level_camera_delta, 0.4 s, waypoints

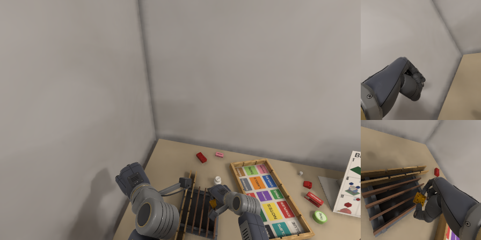R 151 779 345, 0 100 0, -38 0 92, 16, tips 17 25 107, 18 67 108, 6 45 63, -10 42 56, -22 42 51. L -143 518 306, -25 90 36, 51 43 -74, 0, tips 21 -44 81, 18 -47 124, 6 -44 75, -10 -40 66, -23 -38 60. Base. Camera 852, 0 65 76, 100 0 0

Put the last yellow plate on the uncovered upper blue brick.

R496499499500500500485t500509496i502491496m500500500r500500500l500500500 L496500499500500500500t500499501i500499501m500501501r500499501l500500501 B504466460
